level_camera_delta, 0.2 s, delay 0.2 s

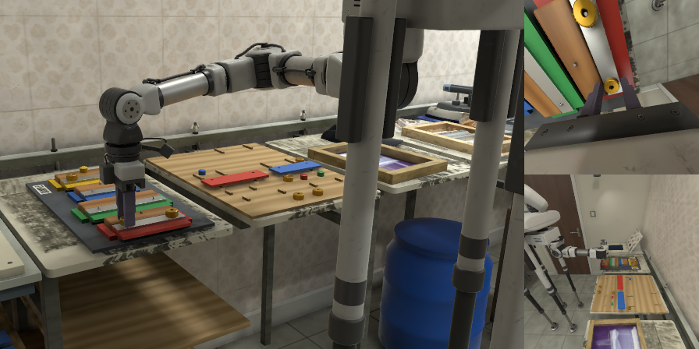R -261 428 1092, 0 100 0, 50 0 -86, 33. Base. Camera 478, 1 29 96, 100 -3 0

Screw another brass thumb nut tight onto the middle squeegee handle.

R500500500500572500467
